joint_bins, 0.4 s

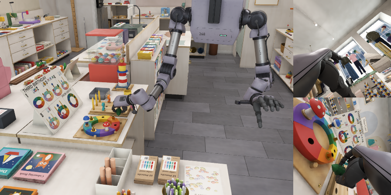R joints 16 4 58 -55 -88 68, 431 -460 57, -44 -39 -81, 36 -90 24, 15, tips 15 25 124, 22 65 125, 5 44 67, -12 42 60, -27 38 54. L joints 0 15 110 123 26 -112, 602 333 269, 84 29 -45, -42 -16 -89, 96, tips 15 12 123, 26 -105 124, 5 -106 125, -16 -106 122, -40 -102 103. Torso joints 582. Base. Camera 1654 290 779, -83 -38 -41, -42 91 -1

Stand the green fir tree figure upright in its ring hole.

131 128 125 126 128 73 0 128 128 128 128 128 128 128 128 128 128 128 128 128 128 128 128 128 128 128 128 128 255 128 128 128 128 128 128 128 128 128 128 128 128 128 128 128 128 128 128 128
